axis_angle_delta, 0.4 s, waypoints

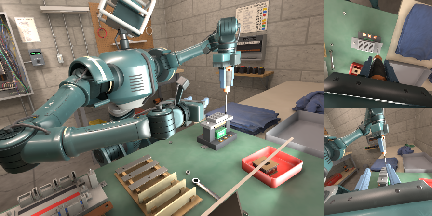R 397 -74 220, -4 100 -5, 100 4 0, 44. L 426 133 230, 1 0 -100, 33 95 0, 33. Base. Camera 643 -582 401, -58 75 -33, 81 58 -10

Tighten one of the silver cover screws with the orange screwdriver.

right position: 0.1 0.0 0.0; rotation: -0.34 0.94 0.10 0.1
left position: -0.1 0.2 0.8; rotation: 0.00 0.07 1.00 12.0; gripper: 0.0
base: 0.0 0.0 0.0
